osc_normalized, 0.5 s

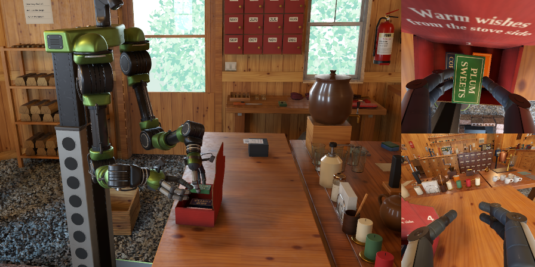R 477 -416 1050, 95 2 -31, 2 -100 -1, 40, tips 0 -29 145, 12 28 147, -12 28 146. L 465 -141 938, 17 1 -98, 1 -100 0, 47, tips 0 32 145, 12 -32 147, -12 -32 147. Base. Camera 772 -1631 1650, -19 93 -30, 98 19 -1

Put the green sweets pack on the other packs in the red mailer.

[0.000, 0.000, 0.000, 0.000, 0.000, 0.000, 0.36, 0.000, 0.000, 0.000, 0.000, 0.000, 0.000, 0.000, 0.000, 0.000, -0.001, 0.001, -0.373, 0.000, 0.000, 0.000, 0.49, 0.000, 0.000, 0.000, 0.000, 0.000, 0.000, 0.000, 0.000, 0.000, 0.000, 0.000, 0.000]
